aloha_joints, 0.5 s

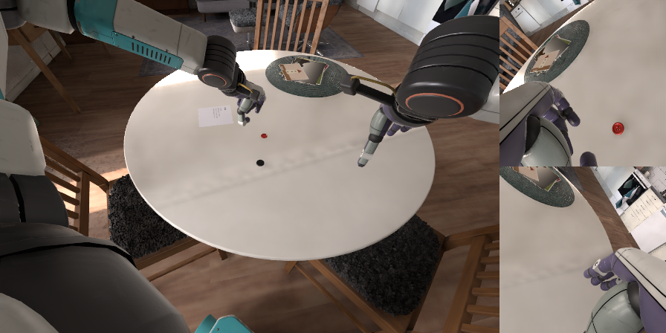R joints 104 27 -96 116 -124 85 -88, 519 6 167, 0 0 -100, 100 0 0, 93, tips 15 -10 122, 21 103 119, 4 105 123, -13 105 119, -28 101 98. L joints -50 116 35 116 53 -41 69, 535 312 82, -1 0 -100, -100 0 1, 17, tips 17 -23 105, 17 -72 104, 6 -36 86, -9 -31 78, -18 -32 70. Torso joints 301. Camera 134 43 460, 51 35 -78, 57 -82 0
[-0.871, 2.016, 0.607, 2.017, 0.927, -0.715, 1.205, 0.18, 0.017, -0.023, 0.105, 0.017, -0.072, 0.104, 0.006, -0.036, 0.086, -0.009, -0.031, 0.078, -0.018, -0.032, 0.070, 1.809, 0.466, -1.683, 2.023, -2.156, 1.479, -1.529, 1.00, 0.015, -0.010, 0.122, 0.021, 0.103, 0.119, 0.004, 0.105, 0.123, -0.013, 0.105, 0.119, -0.028, 0.101, 0.098, 0.301]

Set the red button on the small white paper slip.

[-1.025, 2.240, 0.549, 1.873, 0.723, -0.573, 1.536, 0.14, 0.017, -0.024, 0.105, 0.017, -0.072, 0.106, 0.006, -0.037, 0.087, -0.009, -0.032, 0.078, -0.018, -0.033, 0.071, 1.810, 0.467, -1.682, 2.023, -2.154, 1.479, -1.530, 1.00, 0.015, -0.010, 0.122, 0.021, 0.103, 0.119, 0.004, 0.105, 0.123, -0.013, 0.105, 0.119, -0.028, 0.101, 0.098, 0.300]
